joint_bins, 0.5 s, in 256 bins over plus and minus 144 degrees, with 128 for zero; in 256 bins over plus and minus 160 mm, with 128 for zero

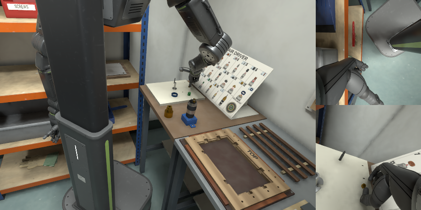R joints 36 32 -73 63 29 -25 37, 541 -195 827, 0 0 -100, 96 30 0, 11, tips 14 23 91, 15 56 91, 5 37 63, -8 34 55, -18 33 50. L joints -24 9 -8 31 10 -25 10, -111 273 625, -81 -5 -58, -56 -18 81, 81, tips 13 10 103, 18 -89 104, 3 -90 105, -11 -90 102, -24 -88 86. Torso joints 927. Base. Camera -521 -512 1375, 75 37 -55, 49 -87 9

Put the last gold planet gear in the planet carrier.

128 126 128 124 128 130 127 35 128 128 128 128 128 128 128 128 128 128 128 128 128 128 128 128 128 128 128 128 128 128 255 128 128 128 128 128 128 128 128 128 128 128 128 128 128 128 128 128 128 128
